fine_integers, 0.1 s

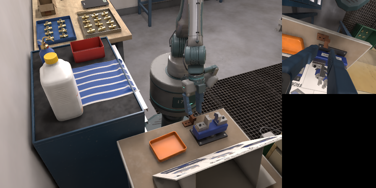R 424 -56 86, 34 5 -94, -15 99 0, 33. Base. Camera 1045 -416 841, -71 12 -69, 19 98 -2
42411,-5593,8594,-2164,27827,378,3268,0,0,0

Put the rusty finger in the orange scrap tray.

42378,-5660,8470,-2131,27832,387,3268,-10,9,4
